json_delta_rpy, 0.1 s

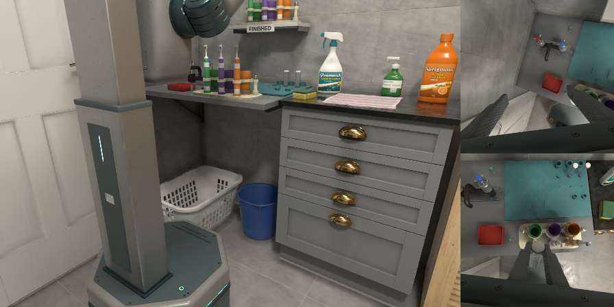R 413 63 1187, 30 -6 -95, -19 -98 0, 25. L 498 264 1334, 7 31 -95, 42 -87 -25, 128. Base. Camera -654 -836 1093, 76 55 -35, 58 -81 -1

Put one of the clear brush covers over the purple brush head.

{"right": {"grip": 0.18}}
